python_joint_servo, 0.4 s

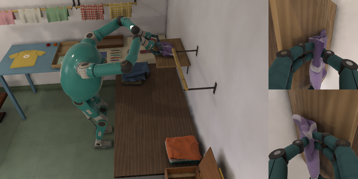R joints 112 47 -66 96 54 -81 -106, 645 -42 1163, 80 6 -60, -60 2 -80, 4, tips 0 -16 145, 12 5 145, -12 5 146. L joints 116 54 -73 100 -123 82 74, 639 97 1164, 80 5 -60, 60 -2 80, 5, tips 0 17 145, 12 -5 145, -12 -5 145. Torso joints 450. Base. Camera 376 -1605 2170, 2 74 -67, 100 -6 -5
right.servo_j([1.959, 0.825, -1.153, 1.670, 0.941, -1.422, -1.855])
right.gripper.move(0.004)
right.move_thumb(0.000, -0.016, 0.145)
right.move_index(0.012, 0.005, 0.145)
right.move_middle(-0.012, 0.005, 0.146)
left.servo_j([2.029, 0.947, -1.275, 1.747, -2.149, 1.435, 1.294])
left.gripper.move(0.005)
left.move_thumb(0.000, 0.017, 0.145)
left.move_index(0.012, -0.005, 0.145)
left.move_middle(-0.012, -0.005, 0.145)
torso.move(0.450)
base.move(0.000, 0.000, 0.000)

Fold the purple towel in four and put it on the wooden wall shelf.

right.servo_j([1.950, 0.829, -1.155, 1.695, 0.934, -1.428, -1.837])
right.gripper.move(0.000)
right.move_thumb(0.000, 0.000, 0.138)
right.move_index(0.012, -0.005, 0.141)
right.move_middle(-0.012, -0.007, 0.141)
left.servo_j([2.020, 0.952, -1.277, 1.776, -2.158, 1.441, 1.316])
left.gripper.move(0.000)
left.move_thumb(0.000, 0.000, 0.137)
left.move_index(0.012, 0.006, 0.140)
left.move_middle(-0.012, 0.005, 0.140)
